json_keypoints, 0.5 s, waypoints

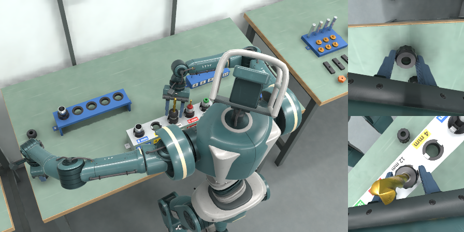R 348 46 925, -39 26 -88, 56 83 0, 50. L 360 638 819, 0 0 -100, 96 -26 0, 40. Base. Camera -480 543 2307, 49 -29 -82, -44 -90 6
{"right": {"points": [395.4, 14.3, 1030.8, 328.8, 17.0, 925.1, 367.8, 74.8, 925.1]}, "left": {"points": [360.5, 637.3, 939.2, 389.1, 629.7, 819.0, 331.0, 645.5, 819.3]}, "base": [0.0, 0.0, 0.000]}

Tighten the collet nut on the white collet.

{"right": {"points": [364.9, 36.1, 1148.0, 329.0, 15.5, 1029.4, 370.6, 76.9, 1029.3]}, "left": {"points": [359.4, 517.8, 1011.7, 383.5, 510.7, 891.6, 334.7, 526.1, 891.8]}, "base": [0.0, -0.1, 0.000]}
